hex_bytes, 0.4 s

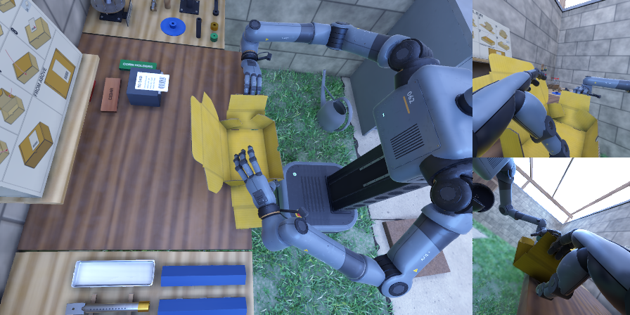R 192 803 598, 0 68 -74, 1 -74 -68, 62, tips 17 8 124, 27 86 125, 6 86 125, -16 86 121. L 205 740 285, 20 49 85, 73 51 -46, 96, tips 17 36 106, 32 -130 106, 6 -131 108, -21 -131 104. Base. Camera 1636, 15 91 38, 99 -16 0

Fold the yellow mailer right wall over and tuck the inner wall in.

8008008008008008005B980080080080080080080080080080080080078B8A77EBA919D963D000800800800800800800800800800800800800800800800
